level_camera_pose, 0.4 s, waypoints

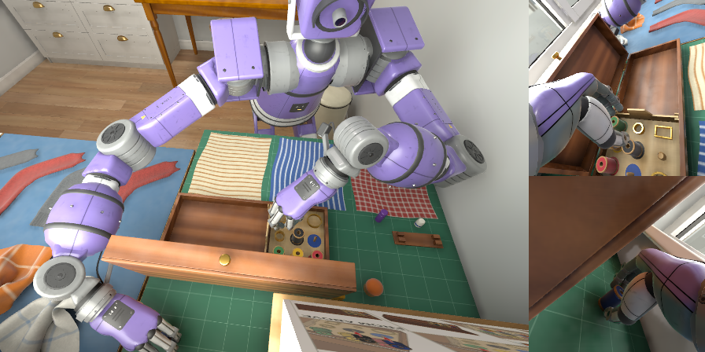R -202 589 26, 28 91 -30, 86 -37 -34, 33, tips 15 22 124, 24 70 125, 6 70 125, -10 41 66. L 55 491 246, -3 100 -2, 87 4 48, 37, tips 15 -21 125, 24 -73 126, 7 -73 126, -10 -40 66. Base. Camera 1379, 0 81 59, 100 0 0
R449647256528591470586463466033t500500500i500500500m500500500r500500500 L514623312497600498587504548037t500500500i500500500m500500500r500500500 B500500500

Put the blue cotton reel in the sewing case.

R449647256528591470586463466022t500505500i500492500m500494500
